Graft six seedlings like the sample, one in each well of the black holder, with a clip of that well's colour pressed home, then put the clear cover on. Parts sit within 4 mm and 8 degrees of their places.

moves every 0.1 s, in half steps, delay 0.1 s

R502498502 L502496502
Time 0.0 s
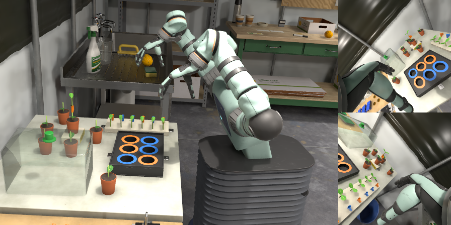C523 R489607630500600500401500488081t513490603i518589604m503590605e516583705 L514604535500600500599500512081t513510603i518411604m503410605e575604492

B502503500
B507512500
B514524500
B520535500
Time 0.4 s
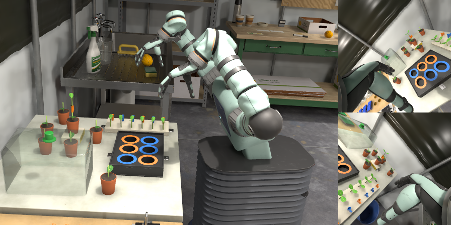C523 R487607628500600499401500488081t513490603i518589604m503590605e515583703 L513603533500600499599500512081t513510603i518411604m503410605e574604490

B525544500
B528549500
B530551500
B529550500
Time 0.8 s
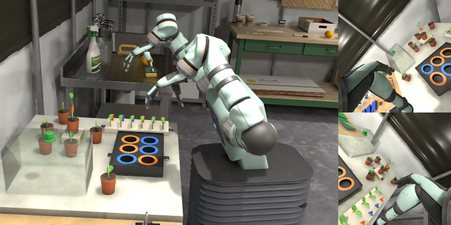C523 R478608605500600500401500488081t513490603i518589604m503590605e507583683 L503604510500600500599500512081t513510603i518411604m503410605e566604470

B527547500
B523540500
B518530500
B512519500
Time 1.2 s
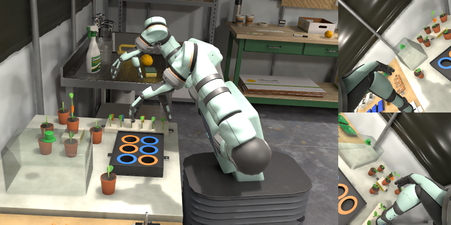C523 R469608584500600501401500488081t513490603i518589604m503590605e498583662 L494605489500600501599500512081t513510603i518411604m503410605e556604448

B505508500
hold
hold
hold
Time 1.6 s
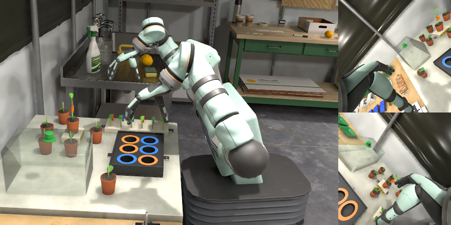C523 R468607582500600500401500488081t513490603i518589604m503590605e496583657 L493604487500600500599500512081t513510603i518411604m503410605e554604443

hold
hold
hold
hold
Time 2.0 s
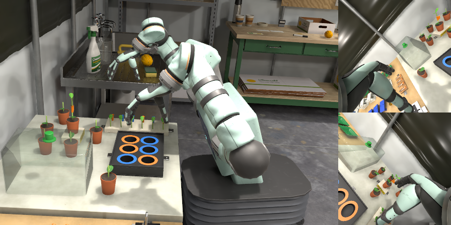C523 R467608581500600500401500488081t513490603i518589604m503590605e495583656 L492604486500600500599500512081t513510603i518411604m503410605e554604443

hold
hold
hold
R502498498498500500500
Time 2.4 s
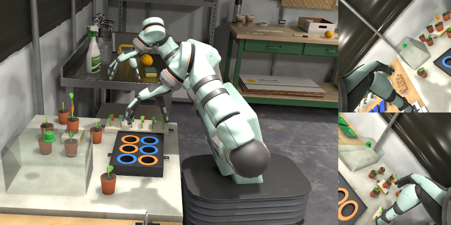C523 R467608581500600500401500488081t513490603i518589604m503590605e495583656 L493604486500600500599500512081t513510603i518411604m503410605e554604443

R503502494494500495500
R503506486489500491500e492506497
R502510476483500488500e494506497
R506514464478500482500e490508495
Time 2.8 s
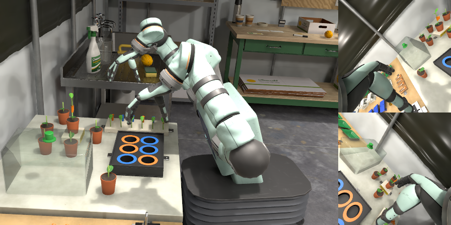C523 R468609578505600494401504488081t513490603i518589604m503590605e494584656 L493604486500600500599500512081t513510603i518411604m503410605e554604443

R509516455470500475500e484512494
R512512445461504468500e482516496
R516510437454508461500e480520496
R517504429448512453500e479522494
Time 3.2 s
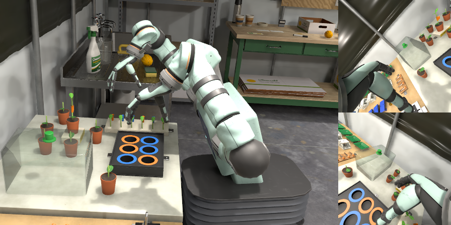C523 R470612566525592470403522487081t513490603i518589604m503590605e492586655 L493604486500600500599500512081t513510603i518411604m503410605e554604443

R516490425442518442500e478524496
R512476421435526431500e476528496
R500458422430534419500e475530493
R481442430429542408500e475532493
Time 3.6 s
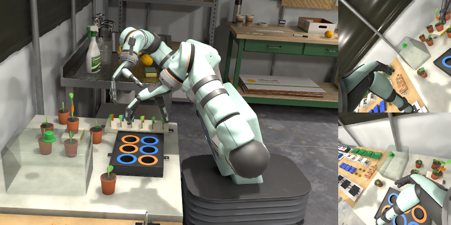C523 R474608547551550430420558483081t513490603i518589604m503590605e488590653 L493604486500600500599500512081t513510603i518411604m503410605e554604443

R454430441426550398500e474536495
R422426456423556386500e473538493
R392432475424558376500e475538493
R368446497427560368500e475536487
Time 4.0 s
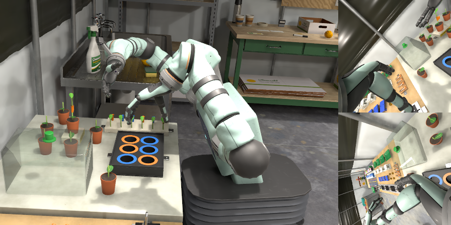C523 R463593535532477408465587466081t513490603i518589604m503590605e483597652 L493604486500600500599500512081t513510603i518411604m503410605e554604443

R358468516429558362500e477534486
R367490525431554362500
R385512525435548365500
R412528519439540369500
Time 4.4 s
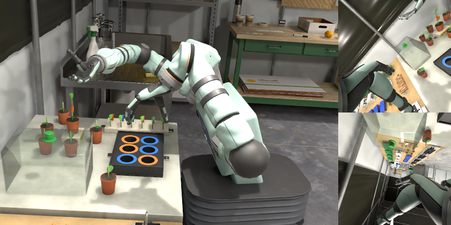C523 R427585538437447443528552420081t513490603i518589604m503590605e479602649 L493604486500600500599500512081t513510603i518411604m503410605e554604443

R438542512442534374500
R461552504446532378500
R480560498450532382500
R496566498455534389500
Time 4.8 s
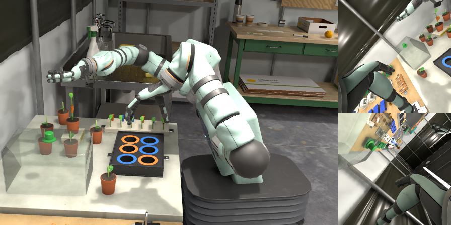C523 R412598541404512476522484404081t513490603i518589604m503590605e477602642 L493604486500600500599500512081t513510603i518411604m503410605e554604443

R506568501462536398500
R512568505471538407500
R515566514479538413500e492510475
R516562520486538422500e492514479
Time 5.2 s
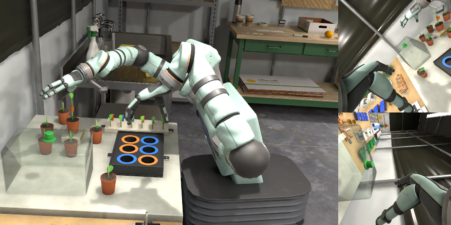C523 R414616541433573489471460413081t513490603i518589604m503590605e476601636 L493604486500600500599500512081t513510603i518411604m503410605e554604443

R518558524493536431500e492514479
R519548526498530440500e492518483
R519540526501524450500e491516487
R518534524502520458500e493514489
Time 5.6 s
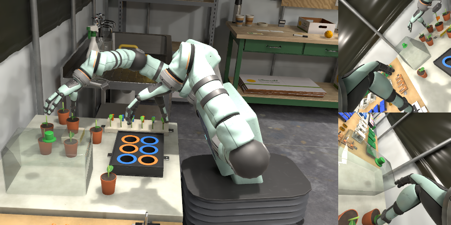C523 R419630547475597496434480428081t513490603i518589604m503590605e474604633 L493604486500600500599500512081t513510603i518411604m503410605e554604443

R516524522503516466500e495510489
R515516516503510474500e495510489
R511508509502506484500e497510494
R507502507
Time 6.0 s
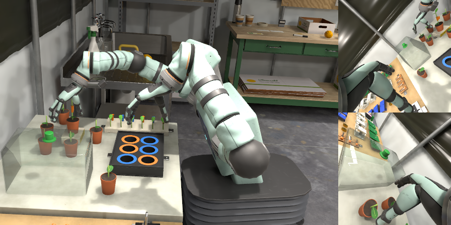C523 R423635550498600499424498435081t513490603i518589604m503590605e474606631 L493604486500600500599500512081t513510603i518411604m503410605e554604443

hold
R502498502500500500500
hold
hold
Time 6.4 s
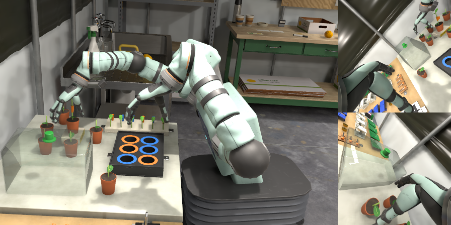C523 R423636551500600500424500436081t513490603i518589604m503590605e473606631 L493604486500600500599500512081t513510603i518411604m503410605e554604443

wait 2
R504494504
R504492504
R504494504
hold
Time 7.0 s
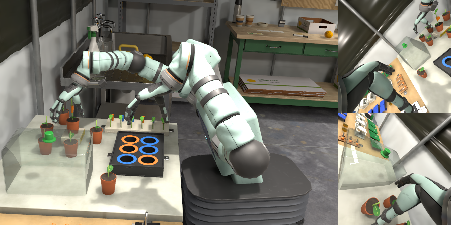C523 R423635551500600500424500435081t513490603i518589604m503590605e473606632 L493604486500600500599500512081t513510603i518411604m503410605e554604443

hold
R502520502t500501500i500499500m500499500
R502542502t500506501i500494501m500493500
R502544502t500511501i500493501m500488500
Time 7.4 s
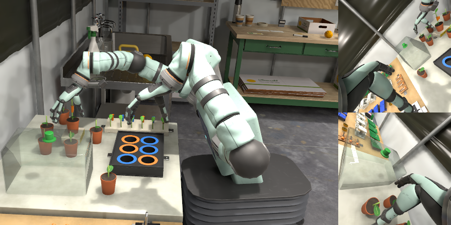C523 R423637551500600500424500435081t513490603i518589604m503590605e473607632 L493604486500600500599500512081t513510603i518411604m503410605e554604443

R502534502t500508501i500493501
R504516502t500506500i500495500m500495500
Rt500504500i500497500
Rt500514501i500491501m500496500
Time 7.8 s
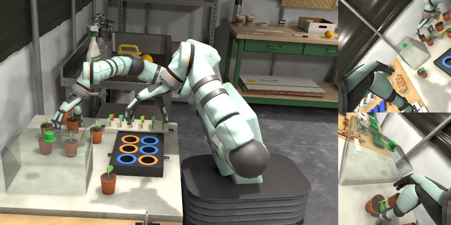C523 R423645551500600500424500435067t513500605i518580606m503578605e472611633 L493604486500600500599500512081t513510603i518411604m503410605e554604443

R502498502t500502500i500499500m500499500
Rt500497500
hold
Rm500501500
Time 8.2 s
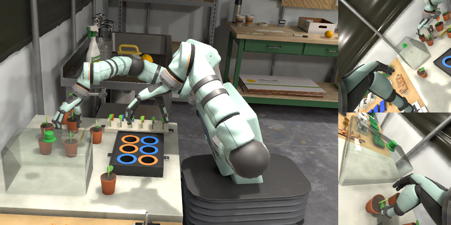C523 R423645551500600500424500435057t513507605i518576606m504576605e472611633 L493604486500600500599500512081t513510603i518411604m503410605e554604443

hold
hold
R502512504
R502530504
R504538504
